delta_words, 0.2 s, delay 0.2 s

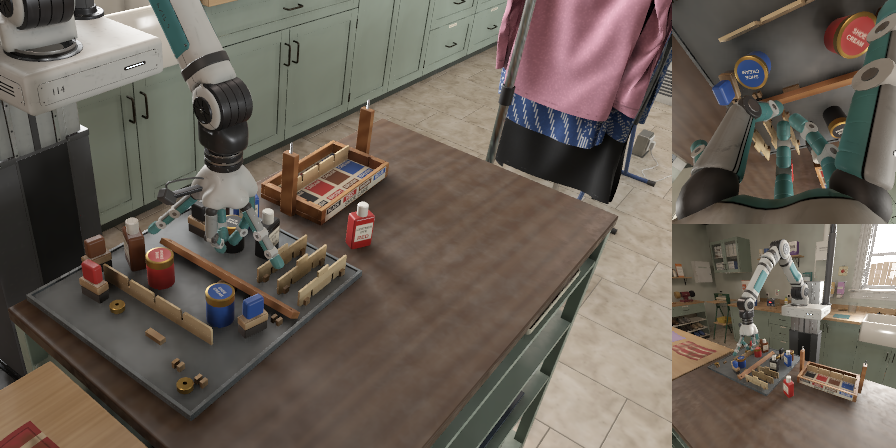R -128 671 897, 1 100 0, 31 0 95, 14, tips 0 -15 147, 113 -37 129, 8 12 146, -9 12 146, -111 -36 131. Base. Camera 1683, 5 57 82, 100 -9 0

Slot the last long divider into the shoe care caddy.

R left 76 down 36 near 60 cw 14 open 1t500499499i500500500m500500500r500500500l498500498 B500500500
